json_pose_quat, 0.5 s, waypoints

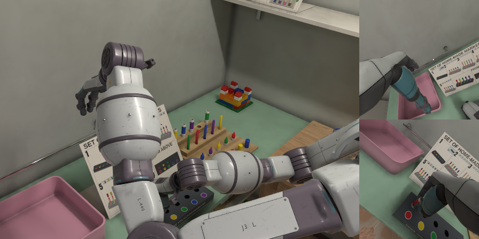R 631 210 83, 2 -1 -100, 99 12 2, 5, tips 22 40 153, 24 75 155, 9 55 79. L 752 316 465, 0 0 -100, -100 0 0, 119, tips 22 14 152, 30 -130 154, 6 -130 154. Base. Camera 22 889 1050, 52 -67 -54, -77 -64 6
{"right": {"position": [0.631, 0.210, 0.083], "rotation": [0.013, 0.665, 0.747, 0.003], "gripper": 0.005, "thumb": [0.022, 0.040, 0.153], "index": [0.024, 0.075, 0.155], "middle": [0.009, 0.055, 0.079]}, "left": {"position": [0.752, 0.316, 0.465], "rotation": [0.001, 0.707, -0.707, -0.001], "gripper": 0.119, "thumb": [0.022, 0.014, 0.152], "index": [0.030, -0.130, 0.154], "middle": [0.006, -0.130, 0.154]}, "base": [0.000, 0.000, 0.000]}

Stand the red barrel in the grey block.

{"right": {"gripper": 0.008, "thumb": [0.022, 0.038, 0.153], "index": [0.024, 0.077, 0.155]}}
